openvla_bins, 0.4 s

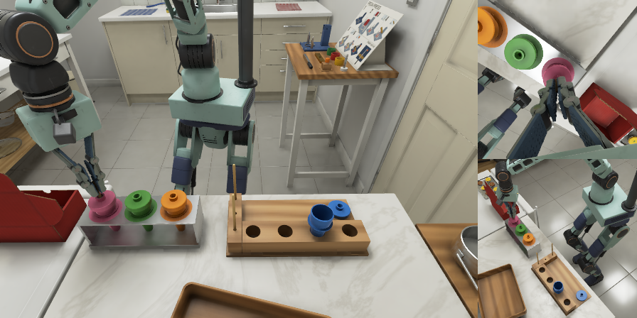R -294 53 533, 2 78 62, -64 48 -59, 4. Camera 533, -2 -77 -63

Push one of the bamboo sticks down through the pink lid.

128 124 125 128 128 128 48
